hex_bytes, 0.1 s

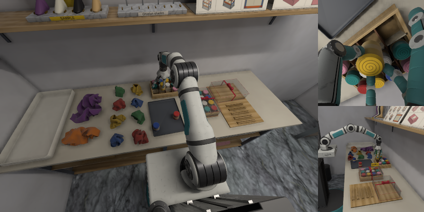R 34 713 758, 0 100 -1, -16 1 99, 44, tips 0 -31 146, 92 -30 144, 17 24 146, -18 24 146, -89 -29 145. Base. Camera 853, 0 81 59, 100 0 0

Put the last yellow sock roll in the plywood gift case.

800800800800800800D00800800800800800800800800800800800800800800800800800800
